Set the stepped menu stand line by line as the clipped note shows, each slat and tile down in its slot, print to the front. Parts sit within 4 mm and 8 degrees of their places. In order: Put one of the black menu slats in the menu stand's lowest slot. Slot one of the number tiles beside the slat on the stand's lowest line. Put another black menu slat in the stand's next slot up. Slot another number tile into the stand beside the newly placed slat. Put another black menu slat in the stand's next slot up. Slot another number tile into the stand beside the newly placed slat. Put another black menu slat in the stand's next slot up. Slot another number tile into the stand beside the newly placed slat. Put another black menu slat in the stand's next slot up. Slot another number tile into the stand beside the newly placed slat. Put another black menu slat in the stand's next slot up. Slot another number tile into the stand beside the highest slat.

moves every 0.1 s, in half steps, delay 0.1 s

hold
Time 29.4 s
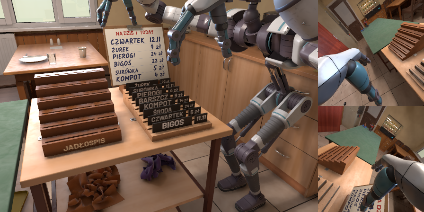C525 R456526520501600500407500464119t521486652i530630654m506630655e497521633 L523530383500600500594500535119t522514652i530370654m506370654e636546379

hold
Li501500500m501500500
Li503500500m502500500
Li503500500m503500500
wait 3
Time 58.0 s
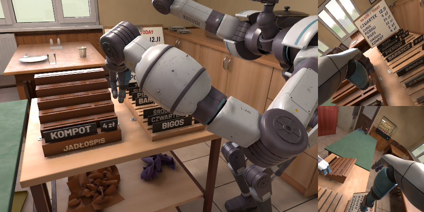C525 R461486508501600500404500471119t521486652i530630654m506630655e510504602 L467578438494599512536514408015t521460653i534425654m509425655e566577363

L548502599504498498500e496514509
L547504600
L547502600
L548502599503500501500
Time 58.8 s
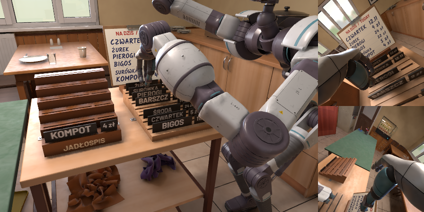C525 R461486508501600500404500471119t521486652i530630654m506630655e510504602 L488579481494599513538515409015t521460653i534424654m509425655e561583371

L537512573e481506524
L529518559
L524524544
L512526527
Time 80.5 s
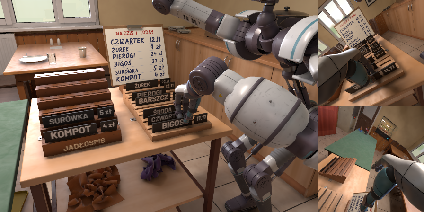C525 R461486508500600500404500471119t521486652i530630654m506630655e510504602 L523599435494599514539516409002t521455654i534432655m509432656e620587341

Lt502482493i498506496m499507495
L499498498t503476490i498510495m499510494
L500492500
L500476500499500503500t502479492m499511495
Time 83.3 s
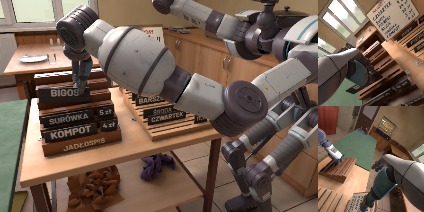C525 R461486508500600500404500471119t521486652i530630654m506630655e510504602 L434570431482598507537513408000t522452653i534433654m509432654e548565379

L500504500
hold
hold
hold
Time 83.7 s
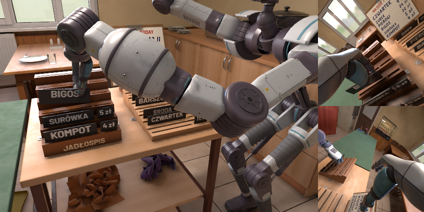C525 R461486508500600500404500471119t521486652i530630654m506630655e510504602 L434570431482598507537513408000t522452653i534433654m509432654e548566379

L502502499
L502506499
L502510499
L502512499
L500512500
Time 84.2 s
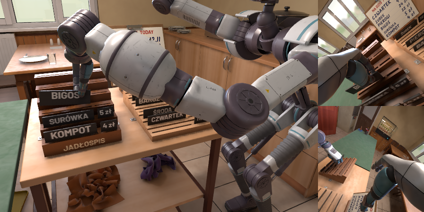C525 R461486508500600500404500471119t521486652i530630654m506630655e510504602 L434572431482598507537513408000t522452653i534433654m509432654e549566378

L498510501
L499510503
L500510504
L499510503502500499500
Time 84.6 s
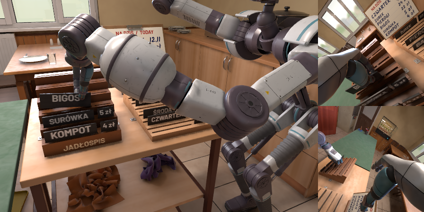C525 R461486508500600500404500471119t521486652i530630654m506630655e510504602 L434574431482598507537513408000t522452653i534433654m509432654e549568378

L500510500503500494500
L499510498504500491500
L496510497504500491500
L496510497504500491500
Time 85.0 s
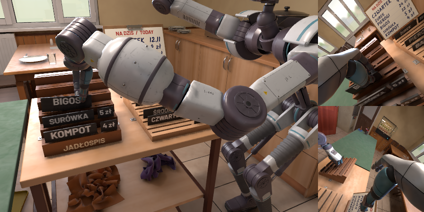C525 R461486508500600500404500471119t521486652i530630654m506630655e510504602 L434576431486599509537514408000t522452653i534433654m509432654e548569379

L494510497504500491500e491488509
L495510498502500492500
hold
hold
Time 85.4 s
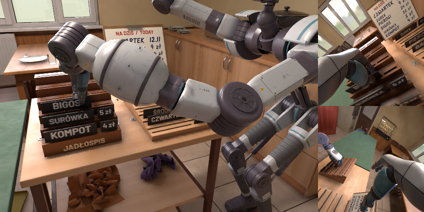C525 R461486508500600500404500471119t521486652i530630654m506630655e510504602 L433578431492599512538514409000t522452653i534433654m509432654e546567382

L499502498t503478492m499511494
hold
L500502500t502483494i498508497m499509496
Lt501493498i499503499m499503499
Lt500501500i500499500m499500500
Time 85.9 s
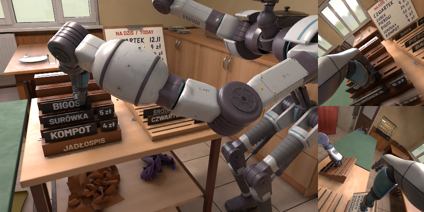C525 R461486508500600500404500471119t521486652i530630654m506630655e510504602 L433578431492599512538514409001t522453653i534432654m509432655e546567382

Lm500499500
Li500499500
Lt500500499i500499500m500499500
Lt500502500i500497500m500497500
Lt500506500i500494500m500493500
Lt500506500
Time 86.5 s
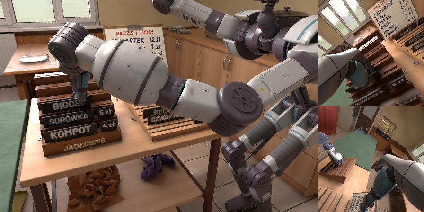C525 R461486508500600500404500471119t521486652i530630654m506630655e510504602 L433579431492599511538514409008t521456653i534428654m509429654e546567382

Lt500503500m500493500
L498498501
L498484501m501495501
L499466503m501495501
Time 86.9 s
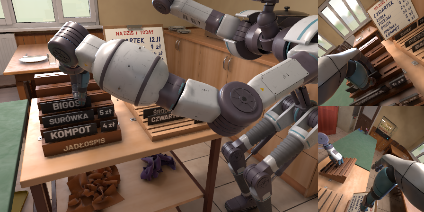C525 R461486508500600500404500471119t521486652i530630654m506630655e510504602 L433578431492599512538514409015t521460653i534424654m509424653e546567382

L507440510m500500501
L518422520m500503500
L536428542
L553452560m500502500e511500483
